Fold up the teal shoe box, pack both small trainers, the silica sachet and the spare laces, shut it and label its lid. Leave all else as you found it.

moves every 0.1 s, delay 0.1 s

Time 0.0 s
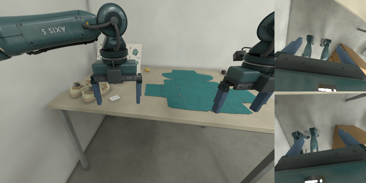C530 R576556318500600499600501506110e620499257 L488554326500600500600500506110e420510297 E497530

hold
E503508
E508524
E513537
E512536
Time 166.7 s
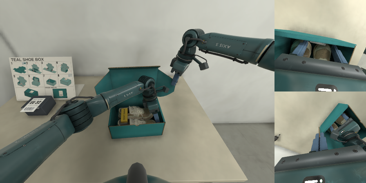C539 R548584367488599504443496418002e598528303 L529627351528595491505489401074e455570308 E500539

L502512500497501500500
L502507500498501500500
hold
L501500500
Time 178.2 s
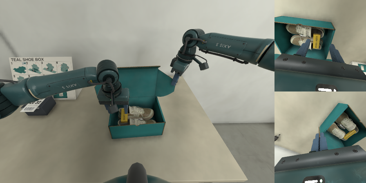C539 R548584367488599504443496418002e598528303 L479598335502599513400501505062e410551304 E500539

L453468496500516500500
L459467505500517500500
L468468516500517500500
L479471528500517500500
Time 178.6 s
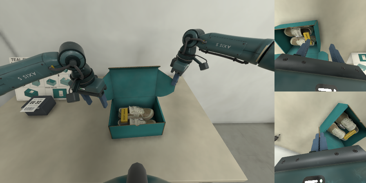C539 R548584367488599504443496418002e598528303 L461584335506599512404502529062e393545293 E500539

L488473539500517500500
L494476541500515500500
L496481536501512499500
L498488524501508499500
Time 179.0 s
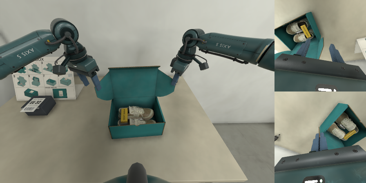C539 R548584367488599504444496418002e598528303 L455573351509599510414503550062e396540296 E500539

L499495510
L500499502
hold
L500500500
L500504500500500501462
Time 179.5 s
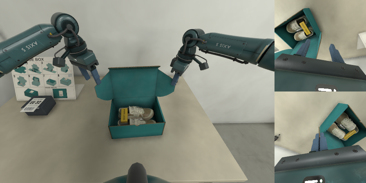C539 R548584367488599504443496418002e598528303 L455570355511599510416503555062e399539298 E500539

L501512501
L502519502500500500500
L502522502
L502522502
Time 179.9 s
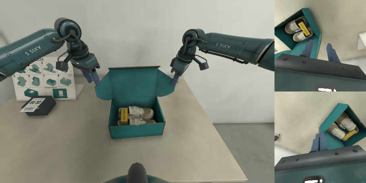C539 R548584367488599504443496418002e598528303 L455575356510599510416503555039e399541298 E500539

L502520502
L501515501
hold
L500501500
